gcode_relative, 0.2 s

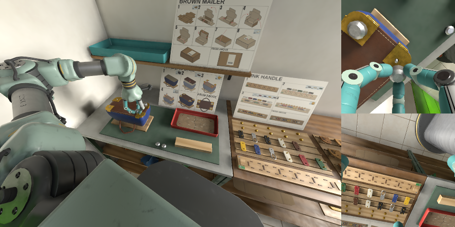R 329 -350 1117, 0 0 -100, 0 100 0, 142, tips 0 -82 147, 71 41 146, -71 41 146. L 376 414 978, 0 -1 -100, -4 -100 1, 19, tips 0 17 146, 15 -9 145, -16 -8 146. Base. Camera 93 41 1405, 60 35 -72, 50 -86 0

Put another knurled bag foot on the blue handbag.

T2 G91 G1 X4.4 Y-1.4 Z-8.6 A0.0 B0.0 C1.7 S4.7
